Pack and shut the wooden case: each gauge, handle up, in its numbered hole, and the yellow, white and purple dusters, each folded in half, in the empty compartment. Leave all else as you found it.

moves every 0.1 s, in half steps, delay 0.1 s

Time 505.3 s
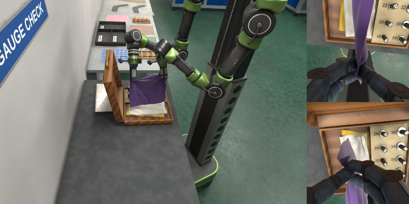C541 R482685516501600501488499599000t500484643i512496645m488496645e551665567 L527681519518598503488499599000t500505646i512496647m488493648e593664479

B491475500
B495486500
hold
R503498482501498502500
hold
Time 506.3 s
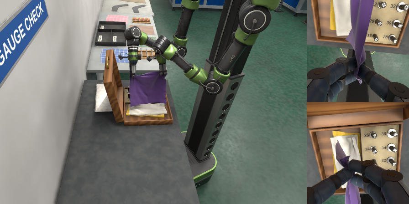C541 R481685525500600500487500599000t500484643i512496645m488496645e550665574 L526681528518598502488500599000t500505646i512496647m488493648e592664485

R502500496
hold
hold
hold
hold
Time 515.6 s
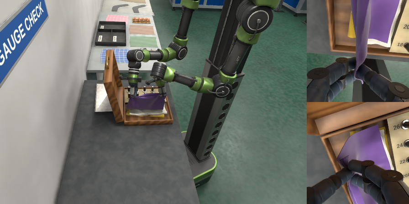C541 R484708501501600502508498600000t500484643i512496645m488496645e551665571 L528706504524597504487499599000t500505646i512496647m488493648e602666480

R504524480 L505524485
R504522480 L505526485
R505524482 L504526486
R502524485 L504524486
R502526485 L502524487
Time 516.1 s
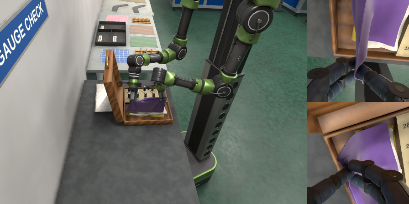C541 R484713497501600502508498600000t500484643i512496645m488496645e550665570 L529712501524597504487499599000t500505646i512496647m488493648e603666480

R502524485 L504526489
R505524485 L504526489
R504524486 L504526489
R504524486 L504522489
R502520487 L502520490
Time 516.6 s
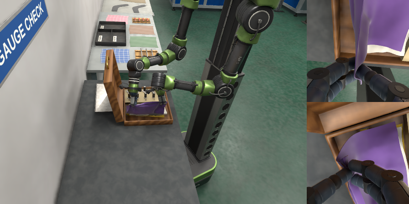C541 R485719493501600502508498600000t500484643i512496645m488496645e549665569 L529717498524597504488499599000t500505646i512496647m488493648e604666480

R502516490 L502516493
R502510493 L502512496
R502506496
hold
hold
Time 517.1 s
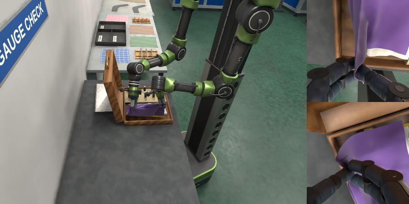C541 R485721492501600502508498600000t500484643i512496645m488496645e548665568 L529720497524597504487499599000t500505646i512496647m488493648e604666480

hold
hold
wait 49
R502504499 L503502503
R502508499 L501508507
R503516497 L501514513
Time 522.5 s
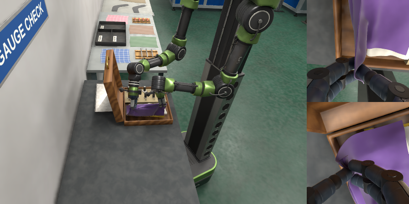C541 R485722491501600502508498600000t500484643i512496645m488496645e548665568 L529720497524597504487499599000t500505646i512496647m488493648e604666480

R503520497 L499516517
R502522499 L500516521498500501500
R500520506 L501516523497500500500
R499518514 L500516524
R499516520498502501500 L498514525497500500500
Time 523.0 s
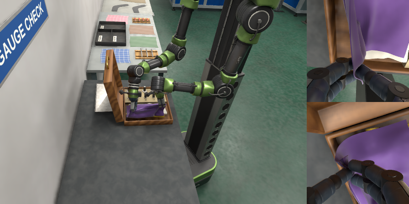C541 R485726491501600502508498600000t500484643i512496645m488496645e548665568 L528724501525597503488500599000t500505646i512496647m488493648e603666480

R497514521497502500500 L498514525496500501500
R496514522 L498514525496500501500
R497514524497500500500 L500516524496500501500
R497514524 L500516524497500500500
R497514524 L500516524496500498500
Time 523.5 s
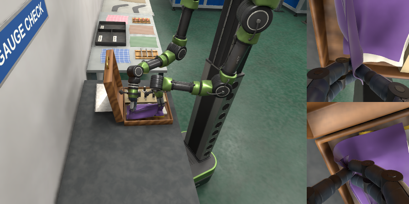C541 R484729496501600500509500600000t500484643i512496645m488496645e550665570 L528727506524597500488503599000t500505646i512496647m488493648e602666481

R497512524497500500500 L497514524
R497512524 L497516524497500500500
R497512524 L497516524497500500500
R497512524498500501500 L498516525496500501500
R500514524 L500516524
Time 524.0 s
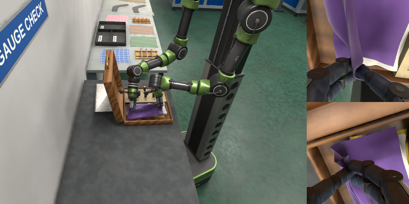C541 R483732501501600499509501600000t500484643i512496645m488496645e551665572 L527731511526597498488506599000t500505646i512496647m488493648e599665482

R498514525497500500500 L499516523496500501500
R497512524 L499516523
R497512524 L499516523
R499512523 L499516523497500500500
R500512521 L499516520
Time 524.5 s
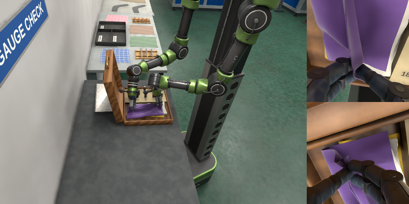C541 R482735506502600497509503600000t500484643i512496645m488496645e553666574 L526734516525597495488508599000t500505646i512496647m488493648e597665483

R500510518 L500514518
R499508514498500501500 L500510516
R499506511 L501506510
hold
hold
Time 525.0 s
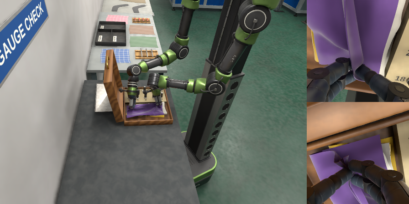C541 R482737510501600496509503600000t500484643i512496645m488496645e554666575 L525737519526597494488509599000t500505646i512496647m488493648e595665484

L501500502
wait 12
R501500504 L504502502
R501502507 L504504505
R501504513 L502506509
R500506516 L502508511
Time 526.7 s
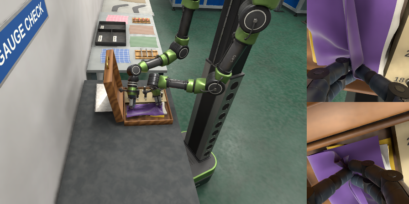C541 R481738510501600496508503600000t500484643i512496645m488496645e554666575 L525738520525597494488509599000t500505646i512496647m488493648e595665484

R499506517 L502510514
R499506517 L502510514503498500500
R500506516 L501508513
R501506513 L501508510
R501504510 L502506509
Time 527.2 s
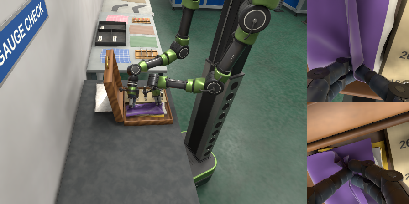C541 R481739514501600496508504600000t500484643i512496645m488496645e555666576 L525740523526597495487508599000t500505646i512496647m488493648e594664485

R499502508 L501504507
hold
hold
hold
hold
